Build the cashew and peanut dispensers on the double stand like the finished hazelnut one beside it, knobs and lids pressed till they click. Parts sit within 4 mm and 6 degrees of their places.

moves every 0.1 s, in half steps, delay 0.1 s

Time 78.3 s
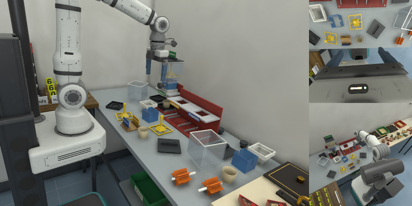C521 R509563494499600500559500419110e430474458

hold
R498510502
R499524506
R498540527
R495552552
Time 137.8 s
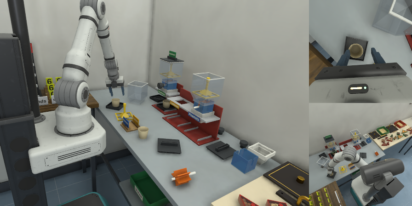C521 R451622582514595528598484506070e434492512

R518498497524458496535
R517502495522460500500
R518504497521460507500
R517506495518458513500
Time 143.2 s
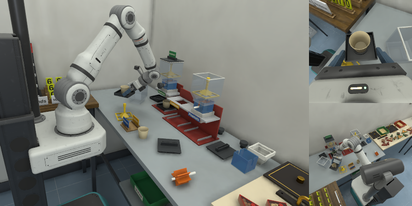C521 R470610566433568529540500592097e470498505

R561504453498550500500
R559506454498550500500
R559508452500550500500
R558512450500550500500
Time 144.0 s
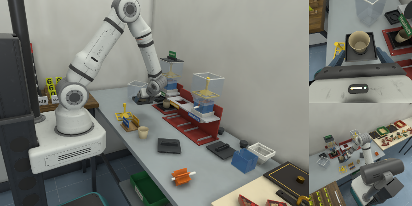C521 R497613544471568567592500540097e475491483

R553516442500550500500
R553516440500550500500
R553518440500550500500
R551520439500550500500
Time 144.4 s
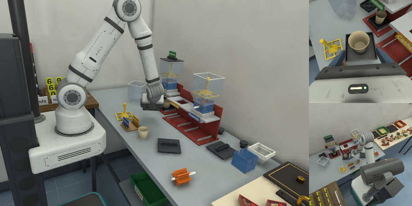C521 R508617531498568573600500502097e477491476

R550520437498550500500
R550518437500550500500
R548520437500550500500
R548522435500550498500
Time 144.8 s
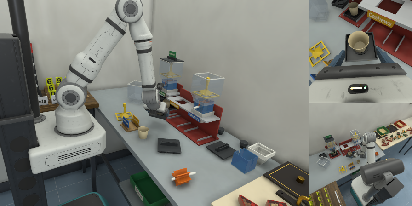C521 R519621518525568569594501465097e480492471

R548522435500550498500
R548522435500550500500
R548524435500548500500
R548526433500544500500
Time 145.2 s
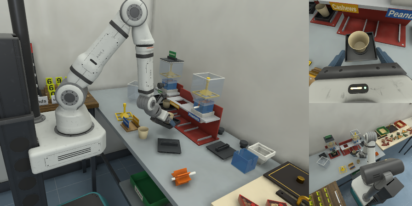C521 R530626503548569554574500433097e485495468

R546528437500534500500
R544530446500522498500
R539528465500512498500
R532526483500506500500
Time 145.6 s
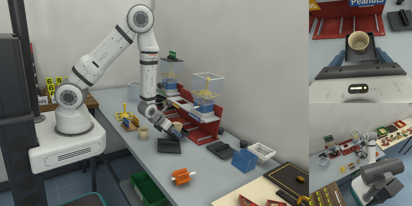C521 R539633490561569540555500417097e492500465

R522520496
R512512502
R505508503
hold
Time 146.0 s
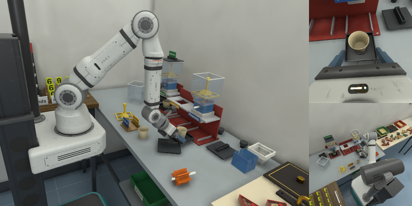C521 R544636488562568538553500415097e497504464

hold
hold
R512514508
R523518514
R534520523
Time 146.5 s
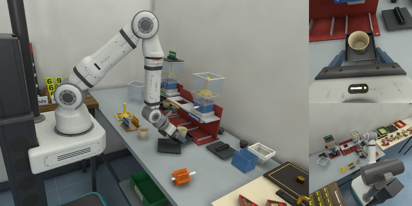C521 R545636488562568538553500415097e497504464

R542518531
R553516538
R559514539
R562508540
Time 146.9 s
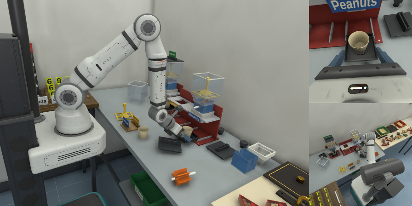C521 R553638493562568539553500415097e499507467

R559504539
R552502534
R541502528
R536504522
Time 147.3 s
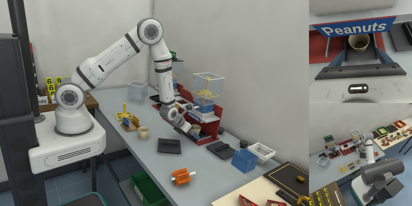C521 R565638501562569538552500415097e501510472

R523508516
R511508506
hold
hold
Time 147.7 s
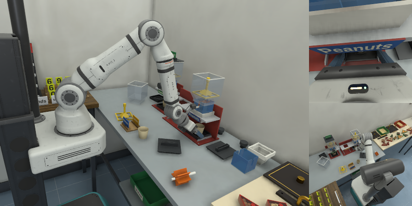C521 R570638504562568538553500415097e502511474

R502508502500500500513
hold
hold
hold
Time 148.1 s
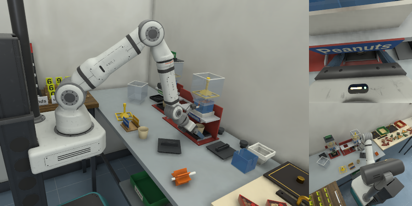C521 R570638504562568539553500415106e502512474

hold
hold
R491496495
R478482488
R461456474500502500500
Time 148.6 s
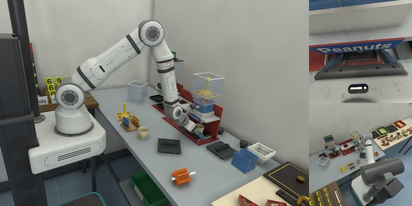C521 R570638503562569539553500415110e501511473

R453440461500504500460
R463440439496510501460
R486448417489516504460
R514462402472518513460
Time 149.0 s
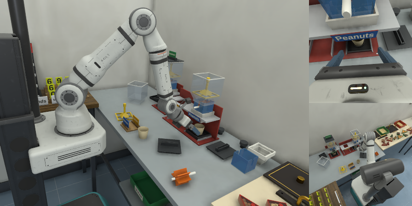C521 R561627495563569535549499413102e492500468

R535476395461516523460
R550488400461514531460
R561494405464512537465
R571498415472510541500
